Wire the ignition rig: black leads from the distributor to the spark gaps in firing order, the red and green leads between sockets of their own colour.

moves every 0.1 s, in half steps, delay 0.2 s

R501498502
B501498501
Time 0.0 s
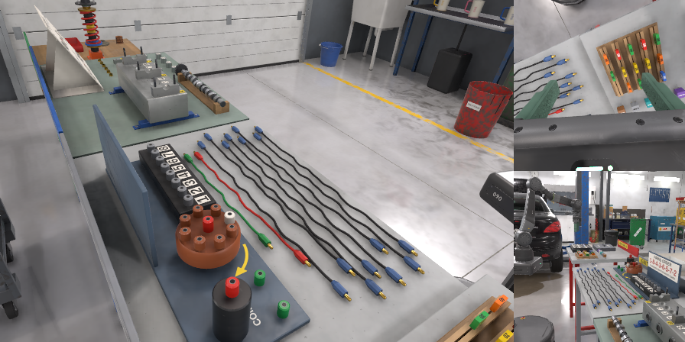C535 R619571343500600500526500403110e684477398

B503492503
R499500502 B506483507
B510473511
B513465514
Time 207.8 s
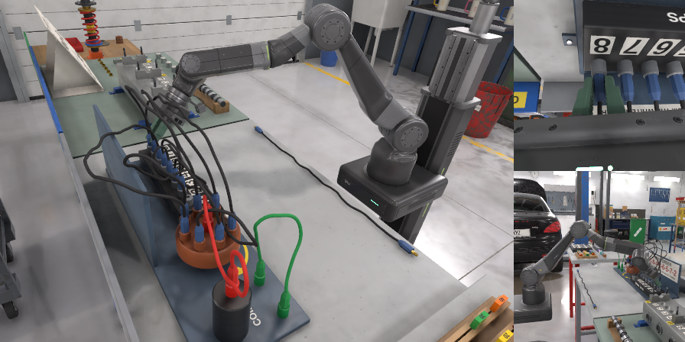C535 R432629460451576457568502426016e548550484

hold
R508486506
R518472512
R543454519503506495500
R571446520509514489500
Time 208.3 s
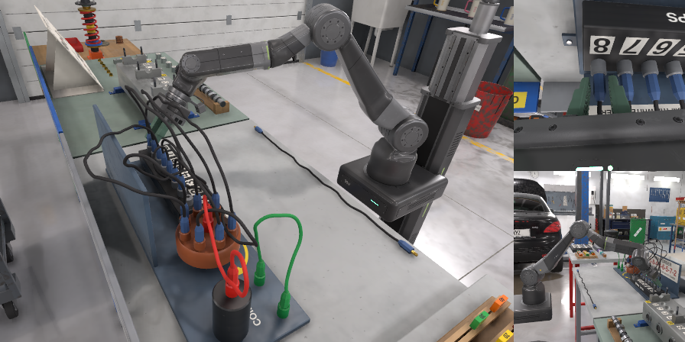C535 R432628460451576457568501426023e549549484

R598452507515526481500
R620470488518536473500
R631490469519542467500
R637502456520546463500
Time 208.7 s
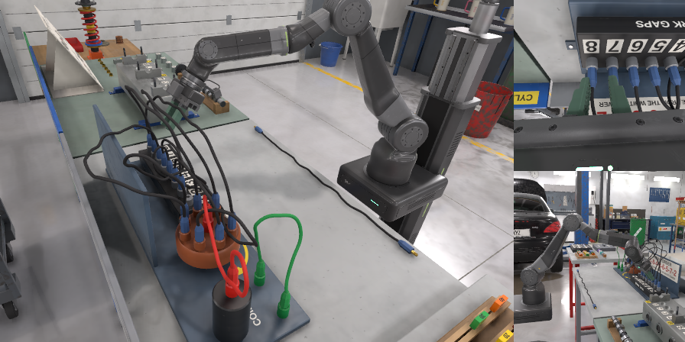C535 R446618464453582466560501420023e561538484

R637512449516546461500
R639516446512546460500
R640518444509546458500
R641518442505546456500
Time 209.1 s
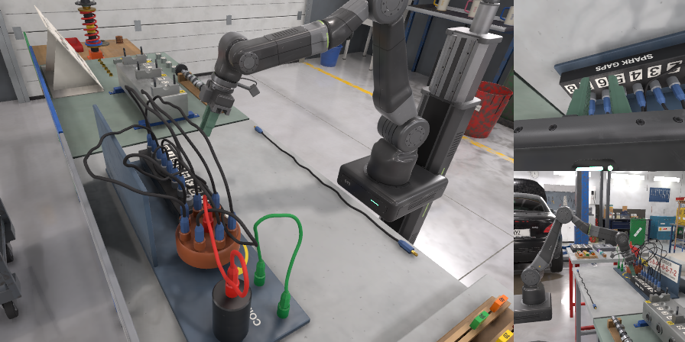C535 R474618455469595490531500405023e577530477

R642518441503546456500
R642514441498546456500
R643512439494546458500
R643514439490546457500
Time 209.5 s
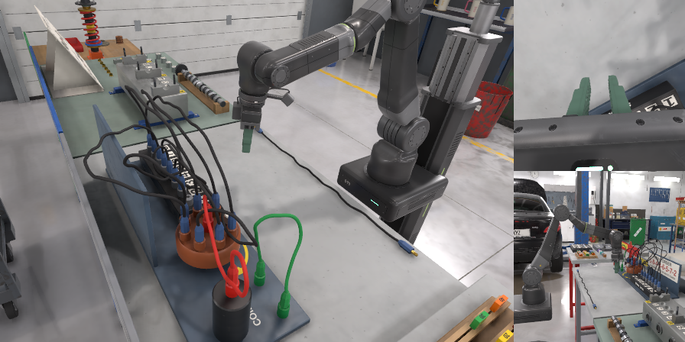C535 R503622443497600500498500400023e585527472

R643512439487546458500
R642510438484546458500
R640510437480546461500
R638510436477546463500
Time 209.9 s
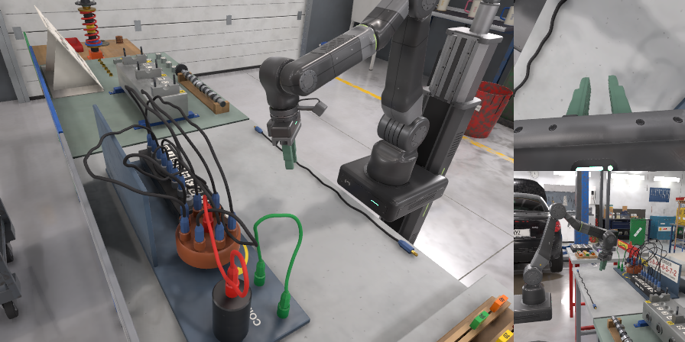C535 R533625431525596490465500406023e593524472

R637510435473546465500
R633512432472544467500
R623516430471542471500
R608522430471538476500
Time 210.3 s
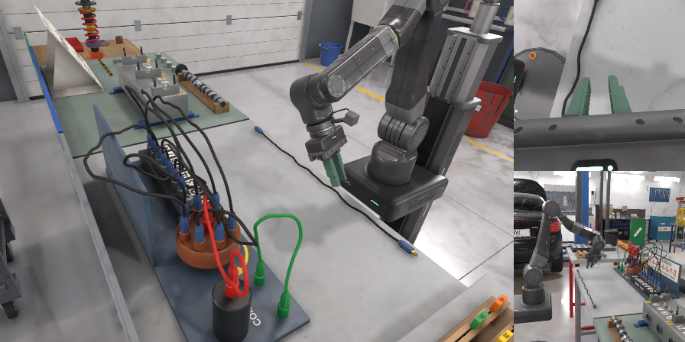C535 R562627417542584464436499423023e602521476

R580524445478530483500
R550522461486518488500
R524514478494508494500
hold
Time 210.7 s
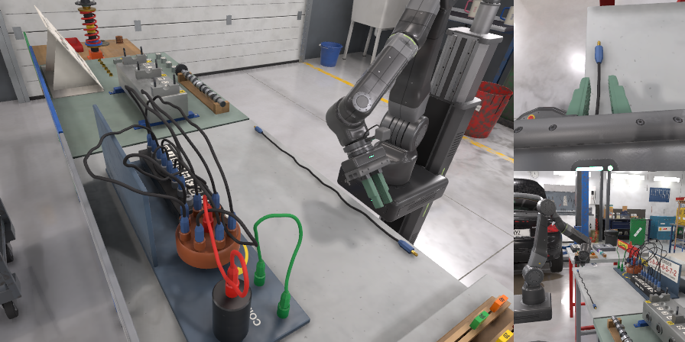C535 R585631403542567439418499443023e608520477

R501500498498502499500
R500498500
hold
hold
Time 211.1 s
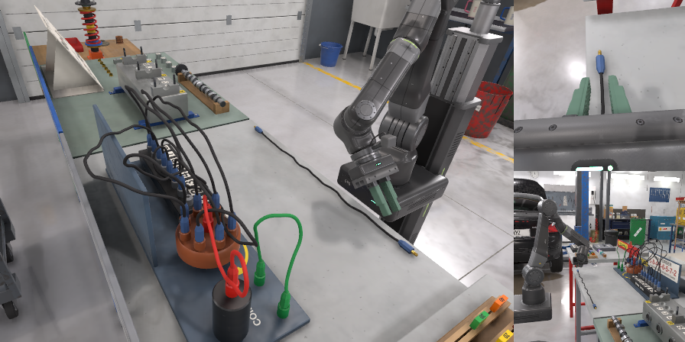C535 R588633400541564436416500446023e607520475

hold
hold
R499500502
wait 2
R507510490
R514522478
R523538462
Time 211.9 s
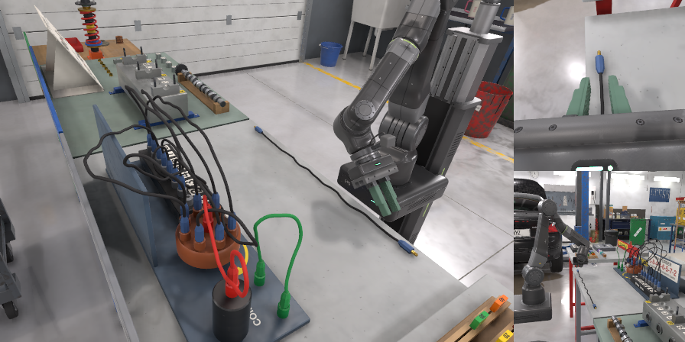C535 R588633400541564435415500447023e607520475

R529546452
R531546453
R525538462
R517524475
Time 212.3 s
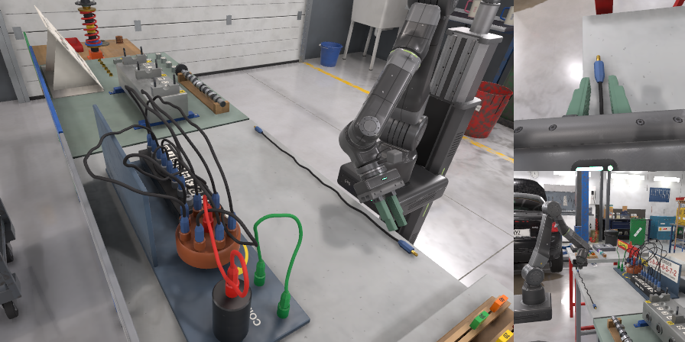C535 R592641393541564435416500447023e603523467

R509514487
R505504496
hold
hold
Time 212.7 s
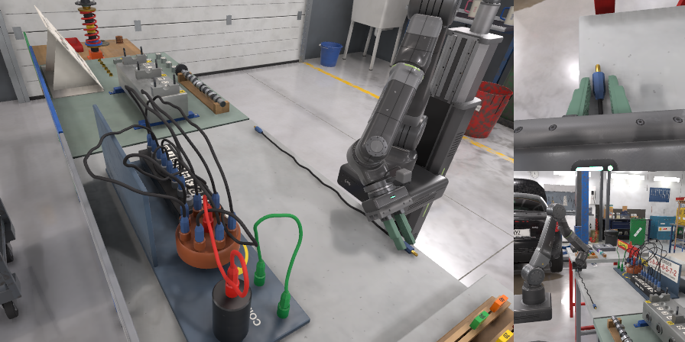C535 R596647387541564435416500447023e601526459

R499500502499500502477
hold
hold
R502498501
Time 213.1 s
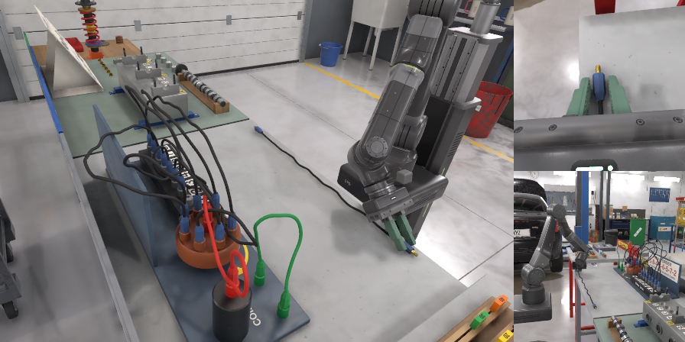C535 R596647386541564435415500447023e601526459

hold
hold
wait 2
R496482502505494503500
R492462504510488507500
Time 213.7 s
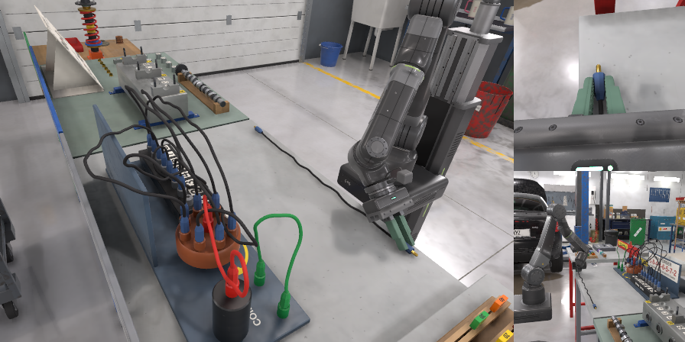C535 R596647386541564435415499447014e601526459

R477444506519480515500
R455434506528470523500
R425436505534464532500
R401446504536460536500
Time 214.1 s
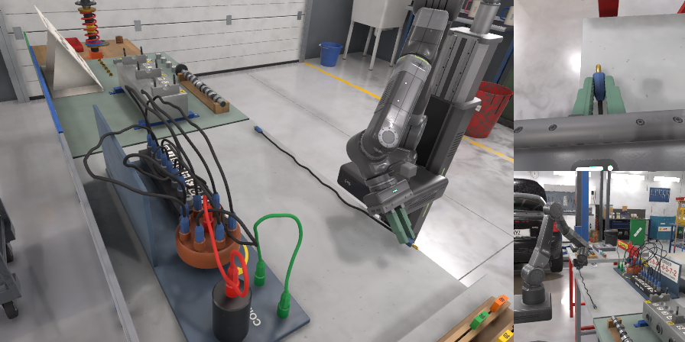C535 R594640387542571444420499439014e606523464

R387456504534458539500
R382462504532458543500
R380464504527458546500
R376466502524458547500
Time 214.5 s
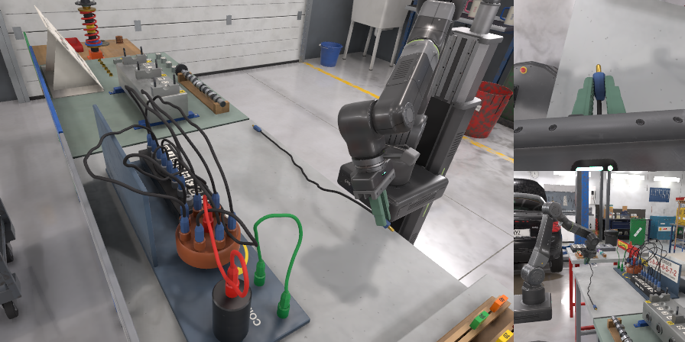C535 R574628388533591475441499419014e606524462

R376466499520458549500
R374466498516456552500
R374466496512456551500
R373466493507456550500
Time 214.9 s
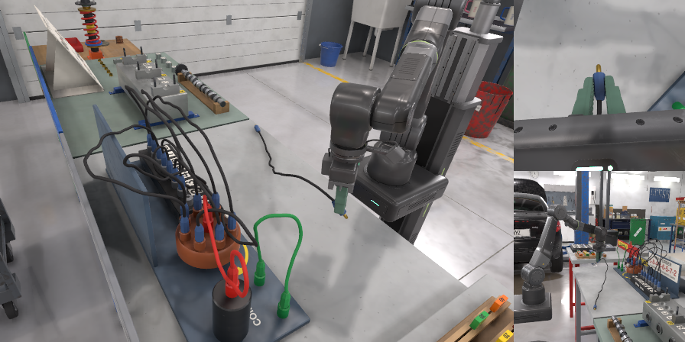C535 R548621388504600498469500405014e602528455

R372464490504456553500
R373464488500458555500
R378472484495460552500
R386480480494462546500
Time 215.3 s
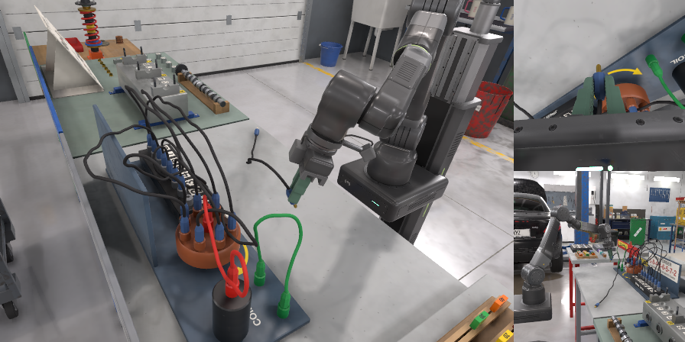C535 R521613386468595500500500400014e598530452

R408498480494470534500
R434514483496478524500
R464524493498488513500
R487522498
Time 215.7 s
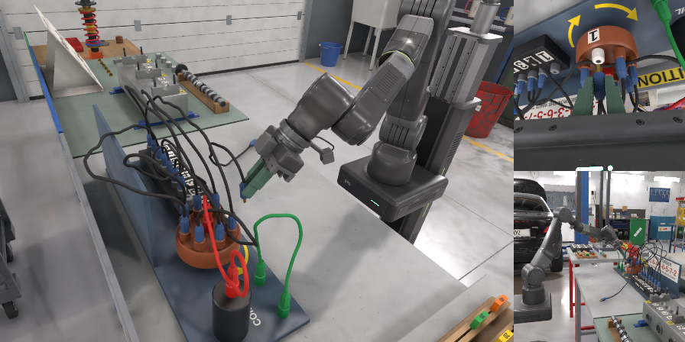C535 R498609382441580485525500403014e593532452

R497512501
hold
R501500503
hold
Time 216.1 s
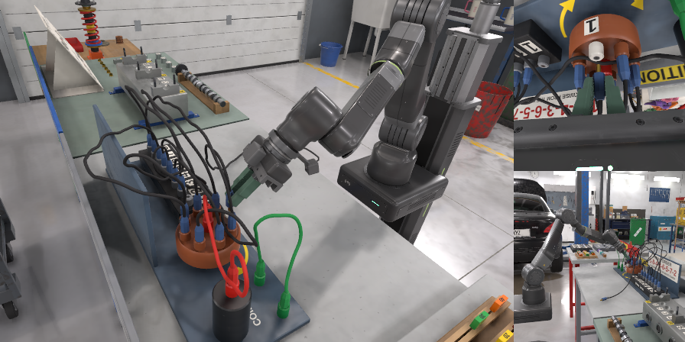C535 R493613380438576481530501405014e590533450

hold
hold
R501498503
R502498504
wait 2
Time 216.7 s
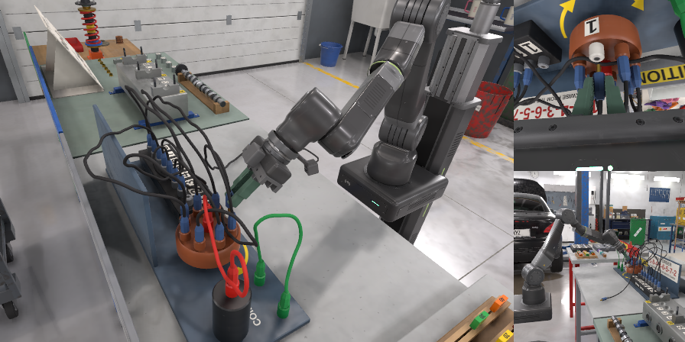C535 R493613380438576481530501405014e590533450

R501498503
hold
R501500503499500502500
R502506504
R504510505499500502500
R502510504
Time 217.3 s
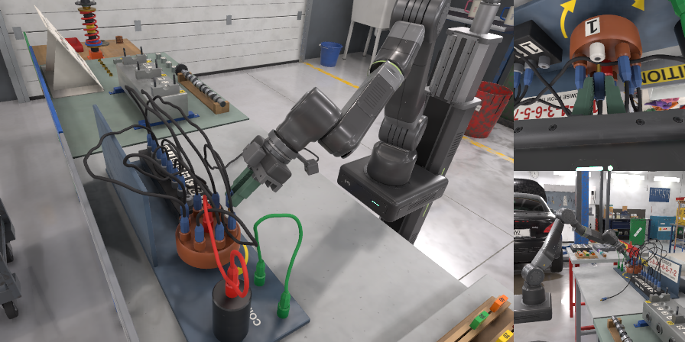C535 R493613380438576481530501405014e590533450

R502510501499500502500
R502514501
R501518503
R501522503501500498500
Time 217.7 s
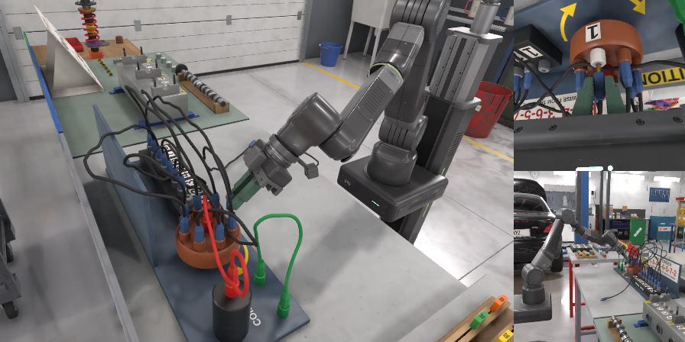C535 R493616381437575480530501405014e590534450

R501530503
R501534503502500494500
R501542503503500492500
R499548502
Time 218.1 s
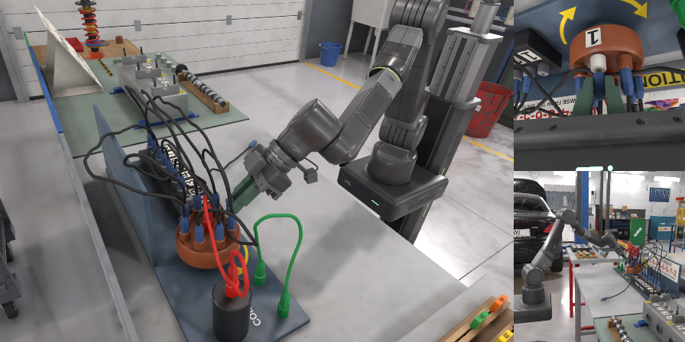C535 R493618381436574480530501405014e589534449

R499550502
hold
R499536502
R501524503
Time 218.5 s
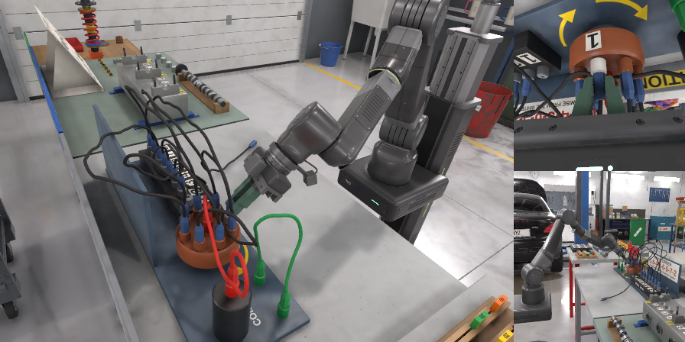C535 R493619381436574480531500405014e588535449

R501512503503502495500
R502500501502500497500
R502494501501500498500
hold
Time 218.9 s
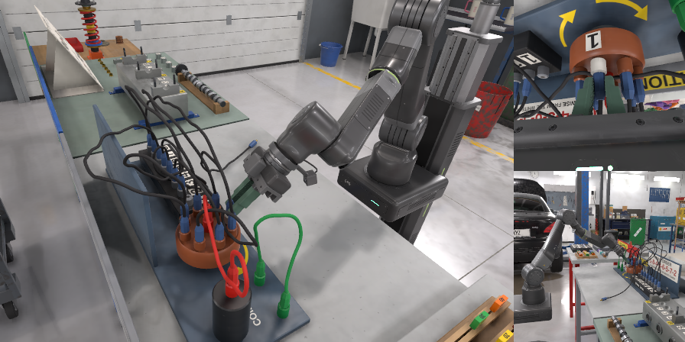C535 R493619381436575480530501405014e589535449

R503492502
hold
hold
R502498504
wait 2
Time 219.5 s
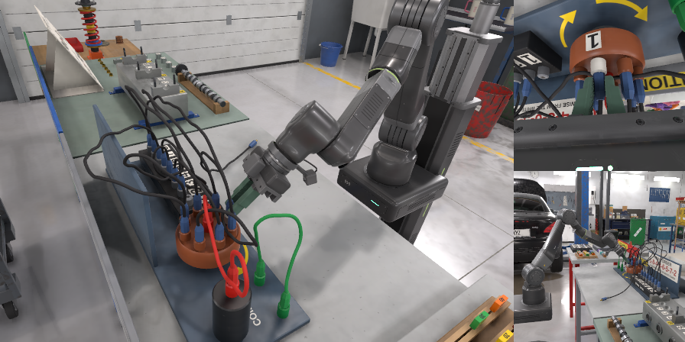C535 R493619381437575481530501405014e589534449

hold
R501498503
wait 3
R501498503500500500510
R501498503500500500509
hold
hold
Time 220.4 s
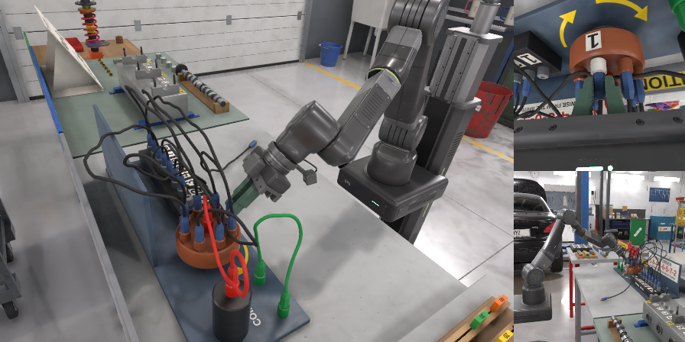C535 R493619381437575480531501405014e589534449

hold
hold
R503496502
R512484503
R527470510501500498500
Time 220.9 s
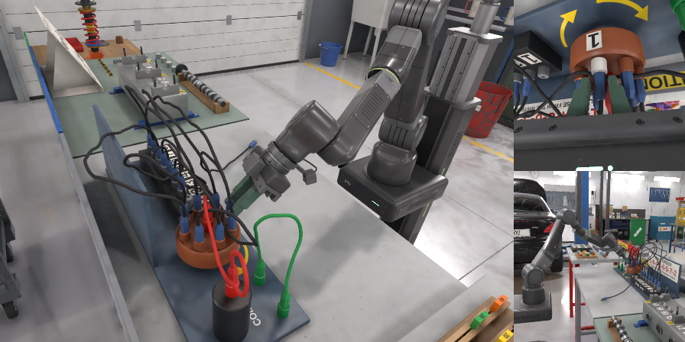C535 R493619381437575481530501405023e589534449

R550458526504496491500
R570460544506490480500
R581480566512482467500
R580510586520476456500
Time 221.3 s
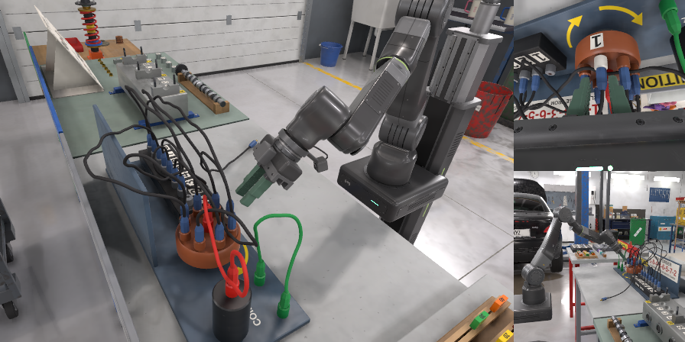C535 R500613384441578481533501405023e593531453

R566536603524474449500
R543550617528472447500
R517550626533472447500
R494542633534472448500
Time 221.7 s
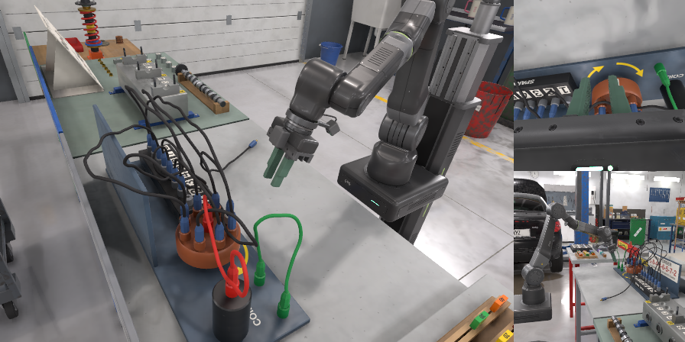C535 R515616403472595486549501413023e599525464

R477532636538472450500
R464526637541470453500
R454520638544470455500
R450518637545472458500
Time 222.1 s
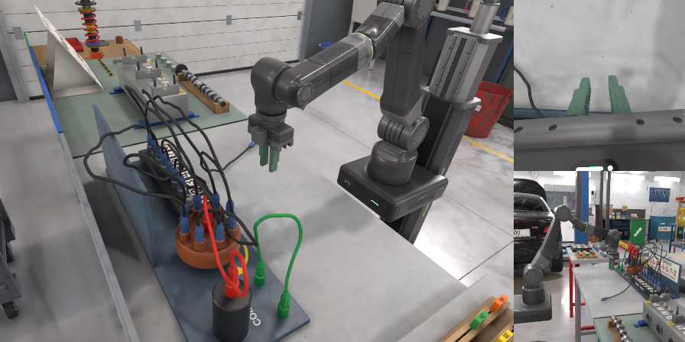C535 R513624431508599509567501426023e587529465

R450516637547472462500
R453516637549472465500
R462520631546474470500
R473524614540478476500
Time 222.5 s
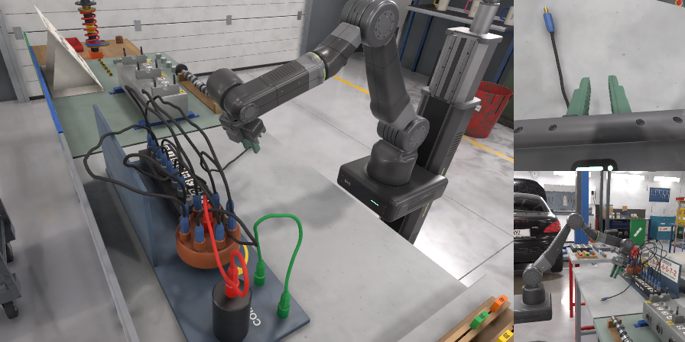C535 R503628459531585543581500442023e567540462

R487524585530484484500
R498520554518490490500
R501510527
R502504508503498499500
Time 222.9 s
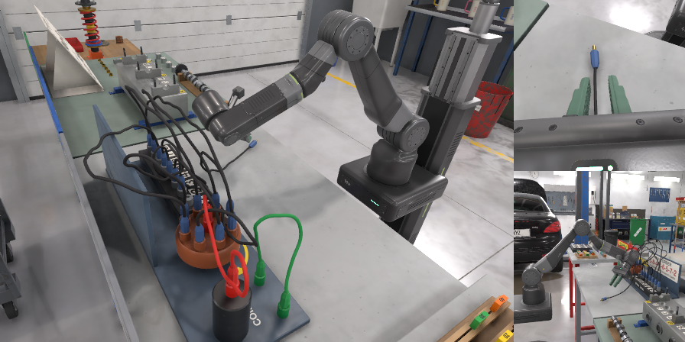C535 R498633480535566566588499453023e556549462

hold
hold
hold
R502498501
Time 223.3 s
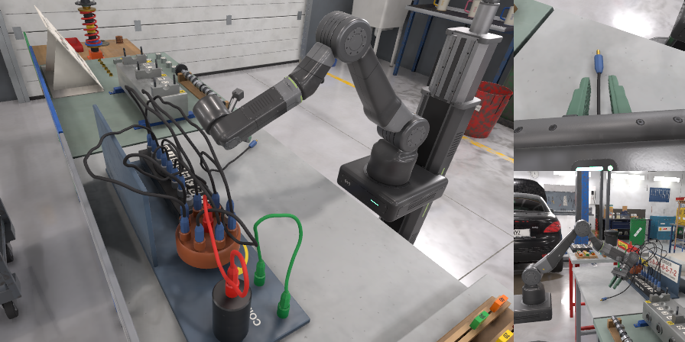C535 R498634482535564568589499455023e554550463

R503498499
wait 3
R507510512502500501500
R514522526
R523536542503500499500
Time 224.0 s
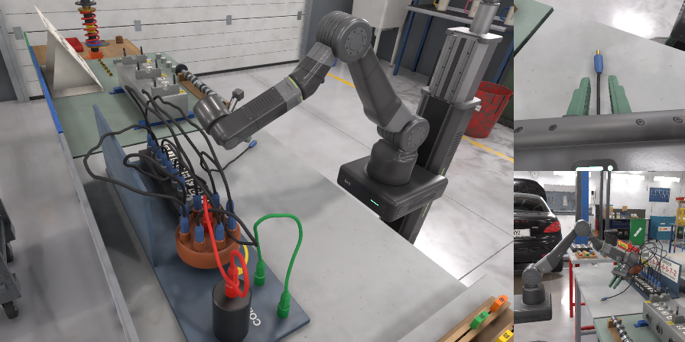C535 R498634482535564568589500455023e554550463

R526542551503502499500
R526542551
R522536543
R517524528
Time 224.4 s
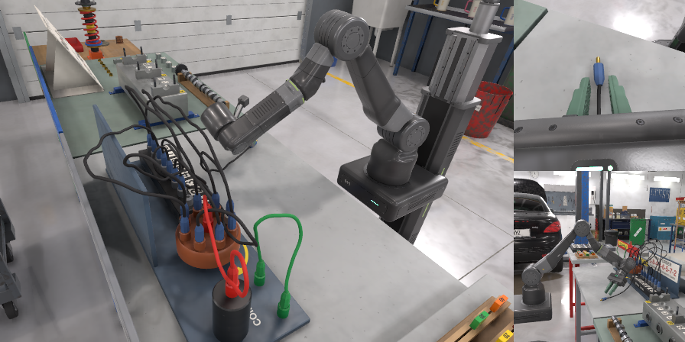C535 R503642491536563569589500454023e554550465

R511514517
hold
R503500502
R503498499500500500477
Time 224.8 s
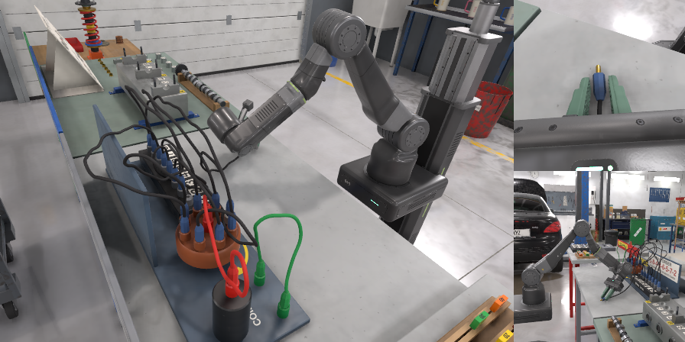C535 R506647497536563569589500454023e553550468

hold
hold
hold
hold
hold
